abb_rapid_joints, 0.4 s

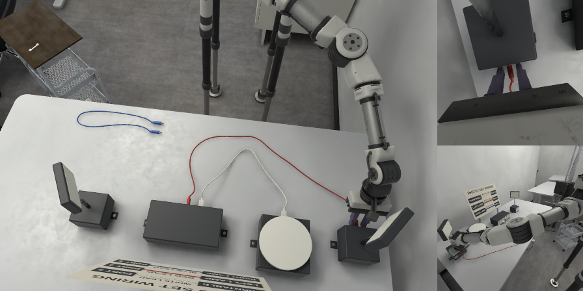R joints -63 81 110 46 -106 -46 20, 838 429 51, 41 1 -91, 1 -100 0, 26. Torso joints 687. Base. Camera 1147 14 1089, -45 -5 -89, -13 99 1
MoveAbsJ [-62.6,80.7,109.9,45.9,-105.8,-46.3,20.4], vmax, fine, tool0;
g_MoveTo 26.0;
Set_torso [687.3];
Set_base [0.0,0.0,0.0];

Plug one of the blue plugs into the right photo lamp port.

MoveAbsJ [-68.0,85.6,112.9,56.3,-106.0,-45.1,15.6], vmax, fine, tool0;
g_MoveTo 26.1;
Set_base [-0.2,-0.1,0.0];
